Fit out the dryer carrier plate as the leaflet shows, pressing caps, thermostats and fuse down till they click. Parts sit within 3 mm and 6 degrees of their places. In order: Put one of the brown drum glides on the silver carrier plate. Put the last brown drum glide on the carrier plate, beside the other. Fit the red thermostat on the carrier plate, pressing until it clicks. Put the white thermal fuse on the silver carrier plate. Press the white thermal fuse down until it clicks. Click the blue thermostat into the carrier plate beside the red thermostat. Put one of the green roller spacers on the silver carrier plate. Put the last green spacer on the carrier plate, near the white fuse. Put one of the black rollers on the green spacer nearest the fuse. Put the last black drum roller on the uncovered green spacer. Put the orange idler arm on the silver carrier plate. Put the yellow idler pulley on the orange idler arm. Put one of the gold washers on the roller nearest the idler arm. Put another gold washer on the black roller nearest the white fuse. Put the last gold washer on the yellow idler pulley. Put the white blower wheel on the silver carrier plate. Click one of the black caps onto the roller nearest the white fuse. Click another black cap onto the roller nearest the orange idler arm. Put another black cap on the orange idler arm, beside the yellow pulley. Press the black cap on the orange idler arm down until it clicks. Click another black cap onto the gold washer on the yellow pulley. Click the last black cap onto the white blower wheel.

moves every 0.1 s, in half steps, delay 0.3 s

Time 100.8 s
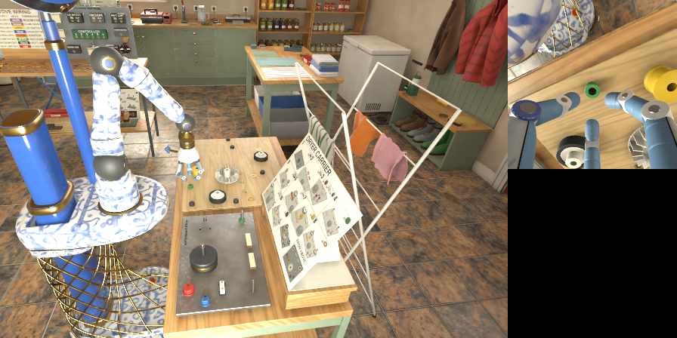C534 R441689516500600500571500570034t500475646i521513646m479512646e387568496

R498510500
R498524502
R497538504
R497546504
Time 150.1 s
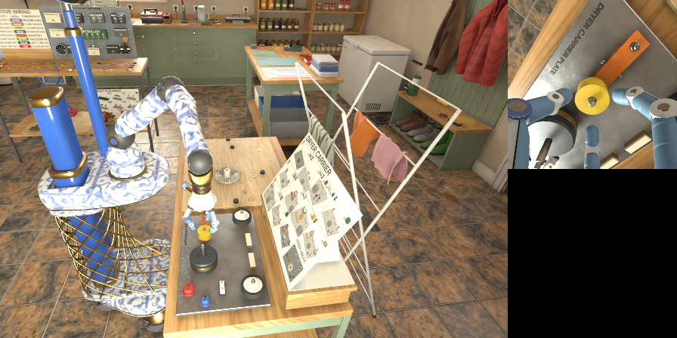C534 R464686441499600499595501532056t500464647i531518647m469518647e431594510

Rt500482497
Rt500488497m492505497
hold
hold
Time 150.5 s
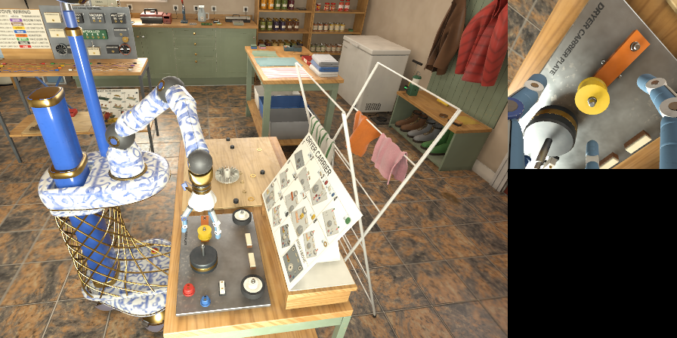C534 R464686441499600499595501532129t500428649i563536649m437536649e431594510

Rt500501500
R503498509t500508500i496497500m505497500
R508494526t500513500i491494500m510494500
R516492553500498500500t500512500i491494500m510494500
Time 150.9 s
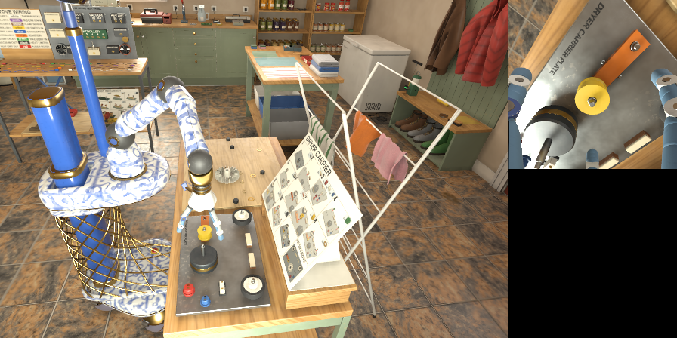C534 R464686441499600499595501532142t500416646i570541647m429541647e431594510

R524490587502494500500t500510500i491495500m510494500
R532490613502494500500t500507500i491495499m510494500e486476573
R537492623500494500500t500505500i491495500m510494500e485480579
R538494626500494500500t500505500i491495500m510494500e482482574
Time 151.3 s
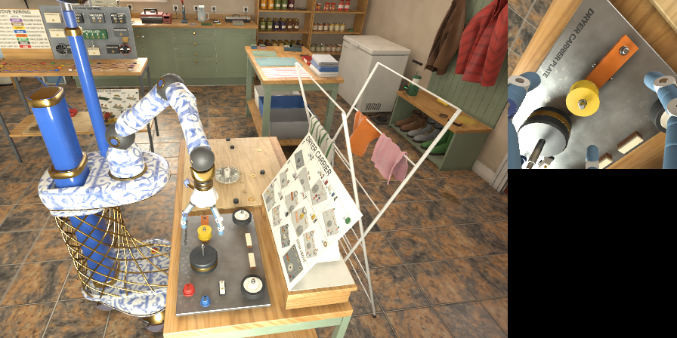C534 R466685446500600498595501533128t500428647i563536647m438536647e431592514

R536494625502494502500t500506500i490494500m510494500e481486568
R536498625502494502500t500507500i490495500m510494500e482492562
R538498626502494500500t500508500i491495500m510494500e482494560
R538500626502494500500t500508500i490494498m510494495e485498556
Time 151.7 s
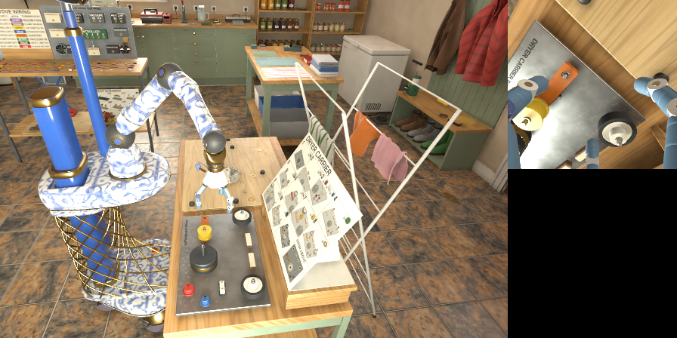C534 R474683471500600498593500537106t500436647i553530647m449529647e427587530

R536500625502494500500t500508500i490494494m510494491e487504555
R537500623502494500500t500508500i490494491m511494488e489508553
R539498624502494500500t500509500i489494488m510494490e492510551
R539500624502494500500t500511494i490494491m510495494e494514548
